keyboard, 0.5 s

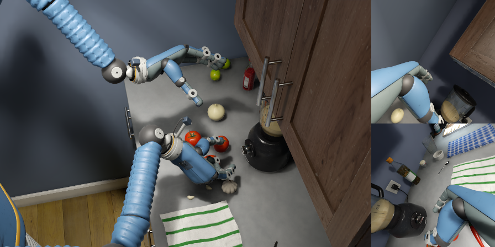R 141 1344 924, 62 47 62, 39 50 -77, 47, tips 26 24 198, 27 125 200, 10 70 120, -18 64 106. L 79 1114 1070, 85 38 -36, -43 13 -89, 154, tips 26 18 196, 37 -167 198, 7 -168 200, -22 -168 194. Camera 2362, 0 78 62, 100 0 0

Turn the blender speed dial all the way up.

R> a12 r3 s4 k4 l2 x1
